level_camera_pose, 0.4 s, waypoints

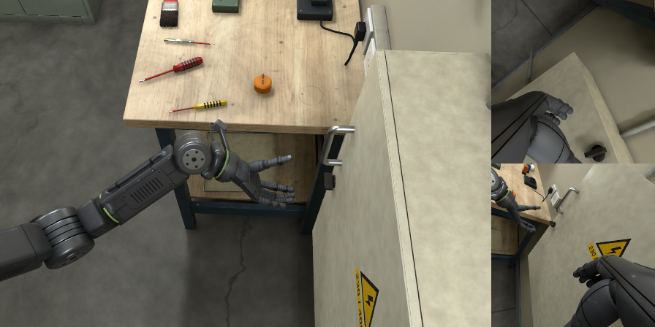R 1 638 61, 0 100 0, 74 0 67, 81, tips 13 -10 103, 18 89 104, 3 90 105, -11 90 102, -24 88 86. L 87 815 432, 99 -12 1, -12 -96 26, 81, tips 12 10 104, 18 -89 104, 3 -89 105, -11 -87 102, -24 -87 86. Camera 1883, 0 87 49, 100 0 0
R500660265500600500574500567081t500500500i500500500m500500500r500500500l500500500 L522704358599488501488404526081t500500500i500500500m500500500r500500500l500500500

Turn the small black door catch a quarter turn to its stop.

L519704358599488500488404526081i500499500m500499500r500497499l500499500
